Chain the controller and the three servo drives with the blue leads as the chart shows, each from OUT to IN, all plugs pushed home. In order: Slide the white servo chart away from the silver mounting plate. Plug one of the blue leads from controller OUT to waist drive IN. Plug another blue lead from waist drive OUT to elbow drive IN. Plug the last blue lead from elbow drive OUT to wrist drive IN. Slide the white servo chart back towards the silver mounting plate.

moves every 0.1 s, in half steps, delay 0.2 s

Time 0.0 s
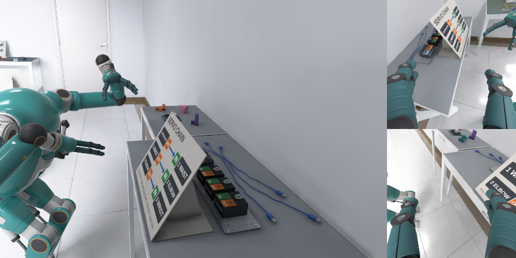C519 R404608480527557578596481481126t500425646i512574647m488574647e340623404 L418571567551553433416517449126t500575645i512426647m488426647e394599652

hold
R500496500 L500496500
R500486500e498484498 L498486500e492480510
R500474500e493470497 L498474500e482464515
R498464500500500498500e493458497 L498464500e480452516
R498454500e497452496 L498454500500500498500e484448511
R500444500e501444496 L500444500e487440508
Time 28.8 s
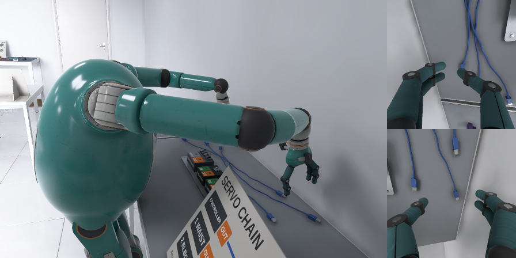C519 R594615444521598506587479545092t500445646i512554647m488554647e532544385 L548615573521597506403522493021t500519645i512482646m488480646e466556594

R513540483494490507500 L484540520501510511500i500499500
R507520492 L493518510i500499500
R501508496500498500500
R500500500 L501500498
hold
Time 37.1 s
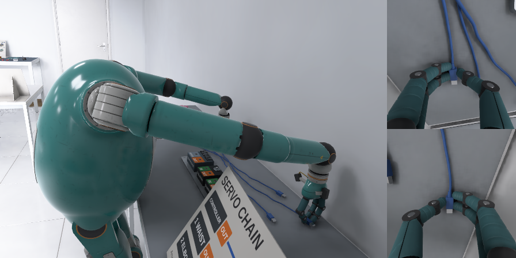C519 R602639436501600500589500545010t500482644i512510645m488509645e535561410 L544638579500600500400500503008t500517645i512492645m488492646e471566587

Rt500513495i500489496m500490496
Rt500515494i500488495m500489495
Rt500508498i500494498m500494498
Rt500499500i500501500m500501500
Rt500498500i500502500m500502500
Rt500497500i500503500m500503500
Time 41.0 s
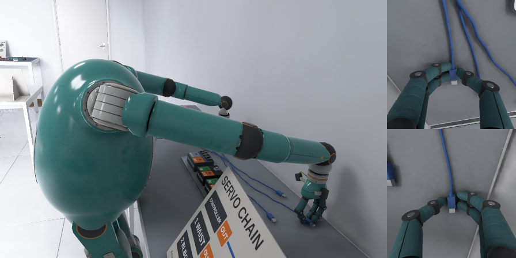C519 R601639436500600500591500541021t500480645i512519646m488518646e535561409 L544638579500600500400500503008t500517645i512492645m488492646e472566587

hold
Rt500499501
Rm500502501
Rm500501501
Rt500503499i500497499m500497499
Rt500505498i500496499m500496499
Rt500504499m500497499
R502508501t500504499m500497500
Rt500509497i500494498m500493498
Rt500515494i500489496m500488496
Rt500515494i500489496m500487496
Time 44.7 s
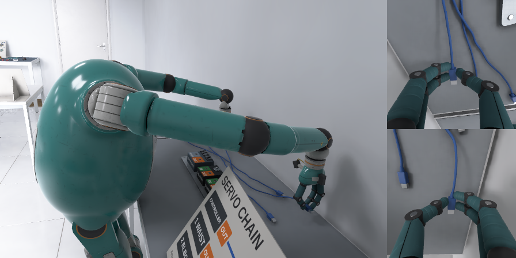C519 R599627441505600502592495539009t500487644i512512645m488513645e536553400 L546627575504600500400504499008t500516645i512491646m488491646e471561589

R460430572508508479500 L534430425502482478500
R460430572508508479500 L536428425503482476500
R461432570509508482500 L536432427503482476500
R465440563509508484500e501466511 L532440432502484480500
R470448554506506485500 L527448441501486482500
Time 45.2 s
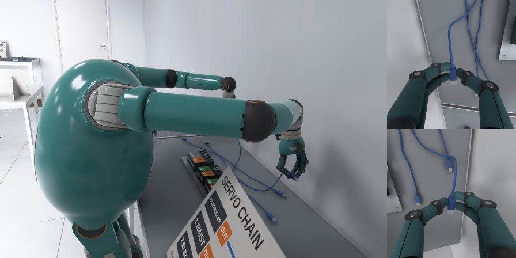C519 R590608459524597507591475532009t500487644i512512645m488513645e535542394 L556607558523597506404524484008t500516645i512491646m488491646e475555587

R478464539503504488500 L520462460500490485500
R486478525502502494500 L514478475500494492500
R494490513 L508490488
hold
hold
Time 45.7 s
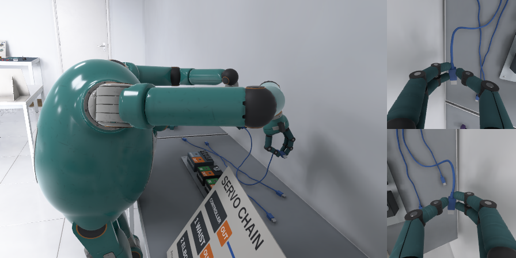C519 R583595472536593510589463526009t500487644i512512645m488513645e535535397 L562595545536593510411537474008t500516645i512491646m488491646e481551582

hold
hold
hold
R498500499
hold
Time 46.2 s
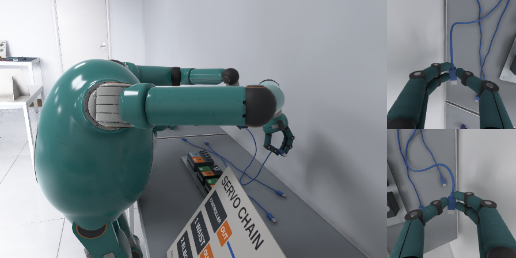C519 R583595472536593510589463526009t500487644i512512645m488513645e535535397 L562594544536593510411537474008t500516645i512491646m488491646e482551582

R500500500501500498500
hold
hold
B499500500
B493499500
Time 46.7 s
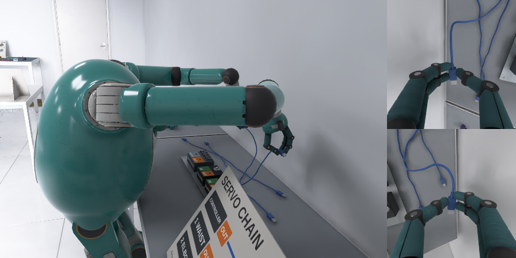C519 R583595472536593511589462526009t500487644i512512645m488513645e535535397 L562594544536593510411537474008t500516645i512491646m488491646e482551582

B481497500
L494498498 B467495500
L491494495501500498500 B454494500
B445493500
B440492500
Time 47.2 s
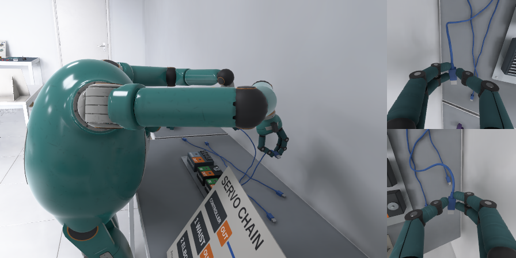C519 R575595468536593510589463526009t500487644i512512645m488513645e528535394 L554595540536593510411537474008t500516645i512491646m488491646e475551579

B438492500
B440492499
B445492499
B453493500
B464495500
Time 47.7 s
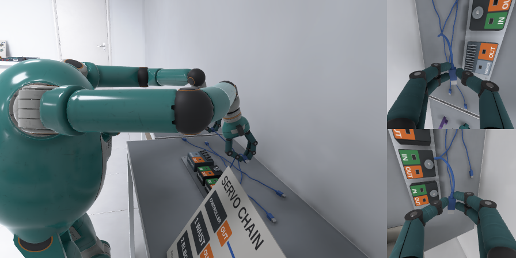C519 R544595455536593510589462526009t500487644i512512645m488513645e499535381 L524594527536593510411538474008t500516645i512491646m488491646e446551566

B477497500
hold
hold
hold
hold
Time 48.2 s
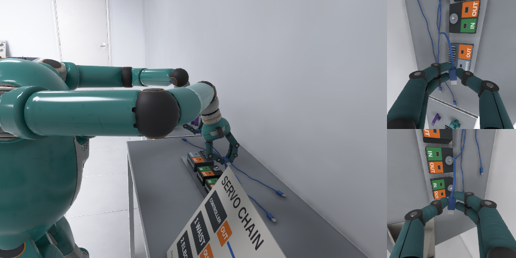C519 R531594449537592511589462526009t500487644i512512645m488513645e484535374 L511594521537592510411538474008t500516645i512491646m488491646e430551559

hold
hold
hold
hold
hold
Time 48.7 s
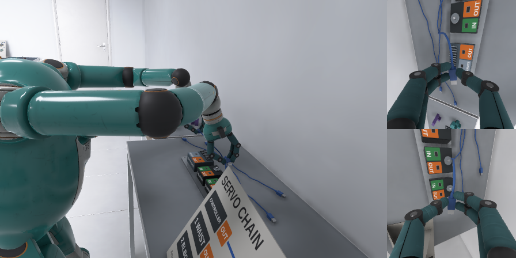C519 R532594449536593510589462526009t500487644i512512645m488513645e484535374 L512594521536593510411538474008t500516645i512491646m488491646e431551559

hold
R496500499505504497500 L496500499497496495500
R494502498512508495500 L493502496493492490500
R489504495521514492500 L487506494487488482500
R483506493529518487500 L484506491482482474500
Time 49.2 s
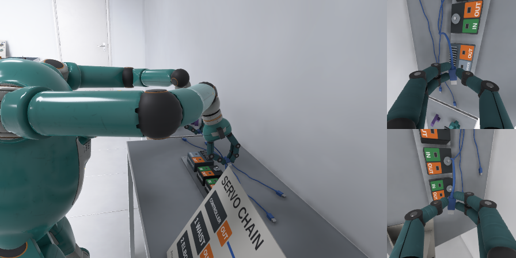C519 R532595449538592512589460523009t500487644i512512645m488513645e484535373 L511595521538592510413539472008t500516645i512491646m488491646e430552560

R477506491537524486500 L478508489476476466500
R476508491542526483500 L475508486473474463500
R473510492545528482500 L473510486472472461500t500486495m500510496
R475510493545530482500 L475508486472470459500t500487495
R475510493545530482500 L475510486472470461500t500486494i500509496
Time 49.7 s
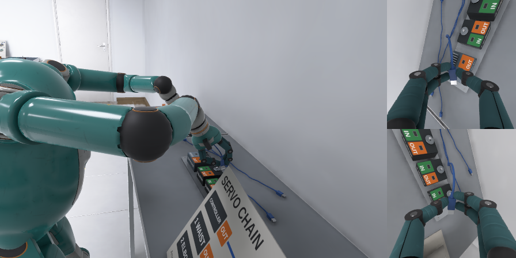C519 R527596448554579530584446491008t500487644i512512645m488513645e480540360 L507596519561579503434553447008t500516645i512491646m488491646e420560568

R477510493545528482500 L477508487472472461500t500487495
R479510494547528480500t500511496i500492498m500491497 L481510486472472459500t500486494
R484510497547530480500t500513494i500491496m500489496e479580488 L487512488472470459500
R496516499545530480500t500515494i500489496m500488496e481586501 L495514490472470459500t500485494i500511496m500512495
R507518504545530480500t500515493m500487495e478594512 L506516493472470459500t500483492i500512495m500514494e469588458
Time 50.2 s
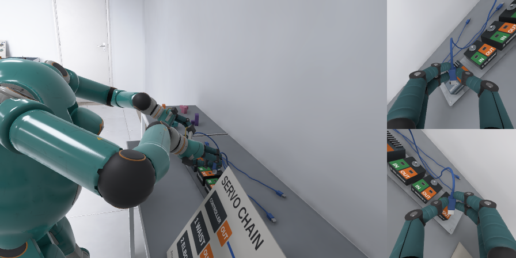C519 R521599446575553540566446448008t500487644i512512645m488513645e474556349 L501598516585553506473554420008t500516645i512491646m488490646e407577570

R515526506545530482500e469614522 L516520496472470459500t500482492e474586447
R522522511545530480500i500488495e451634534 L523518498472472459500i500513494
R524530509545530480500e435642544 L527524501474472459500
R527530508543528481500e428630554 L529522502476472462500
R527534508534524483500e433604558 L527526501480476467500
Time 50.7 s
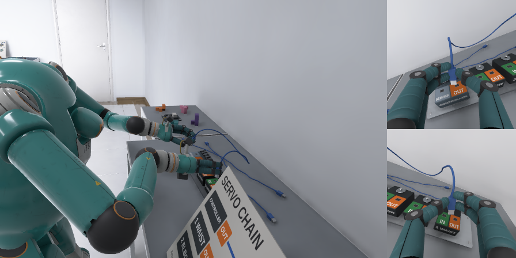C519 R525603448592523533539467414007t500488644i512511645m488513646e466584353 L505603515595523522513533407007t500515645i512491646m488490646e399600558

R525538507527518487500e443580554 L525532501484482475500e493548431
R521538508517512492500e452556544 L522534502490488483500t500485493i500511495m500513494e487542438
R517538507507506496500e461540535 L518534503494494492500t500487494i500509496m500511495e486532448
R513526504503502497500t500513495i500491497m500489496e472526523 L512526503t500488495m500510496e489520466
R508518502t500509496i500493497m500491497e482516513 L508520502e492514479
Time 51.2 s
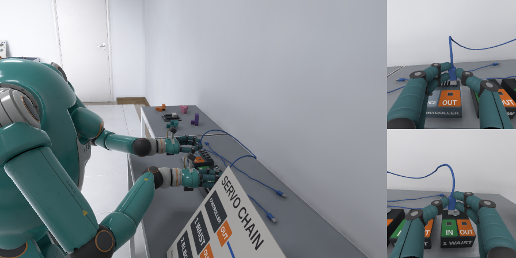C519 R531612450598505520520486403007t500488644i512511645m488513646e450609367 L511611517593505536535514407008t500515645i512491646m488490646e396615539

R504510501
Rt500510496
hold
L500500500
hold
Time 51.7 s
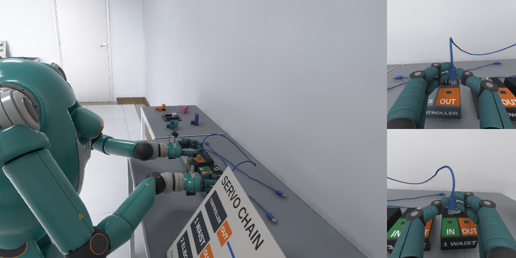C519 R533616450598504520520487403008t500487644i512511645m488513646e446613370 L513614517593505536535513407008t500515645i512491646m488490646e394618534

hold
hold
hold
hold
R500498500 L502498501
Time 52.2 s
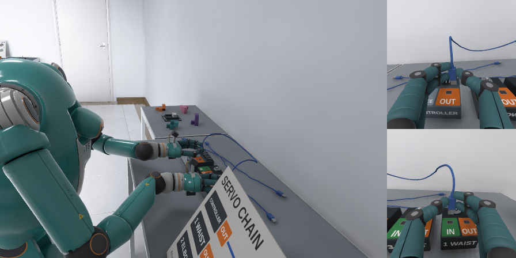C519 R533616450598504520520487403008t500487644i512511645m488513646e446613370 L513614517593505536535513407008t500515645i512491646m488490646e394618534

hold
hold
hold
hold
hold
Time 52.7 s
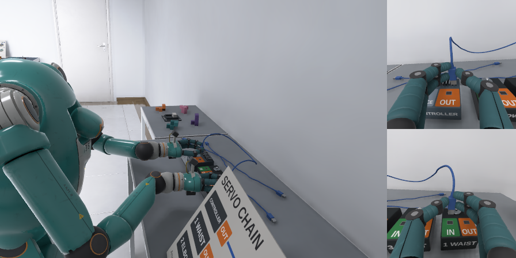C519 R533615450598504520520487403008t500487644i512511645m488513646e446613370 L513614517593505536535513407008t500515645i512491646m488490646e395618534

hold
L499502502502500499500e495504494
L498506506e491508489
L499510512504498501500e489508488
L500512515506498502500e490506491
